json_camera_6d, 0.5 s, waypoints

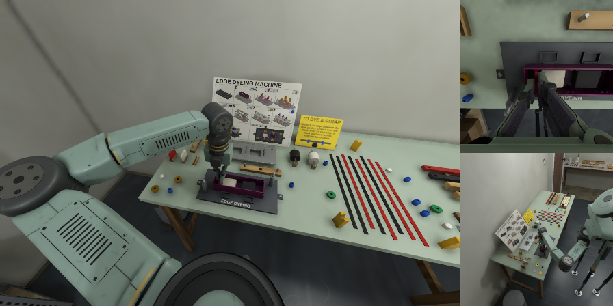R -36 84 601, 0 72 70, 98 14 -14, 5. Base. Camera 551, 0 -72 -70
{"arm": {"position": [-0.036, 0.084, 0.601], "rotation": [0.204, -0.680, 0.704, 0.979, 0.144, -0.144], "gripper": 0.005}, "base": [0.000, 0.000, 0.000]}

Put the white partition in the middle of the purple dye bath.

{"arm": {"position": [-0.036, 0.084, 0.601], "rotation": [0.204, -0.680, 0.704, 0.979, 0.144, -0.144], "gripper": 0.015}, "base": [0.000, 0.000, 0.000]}
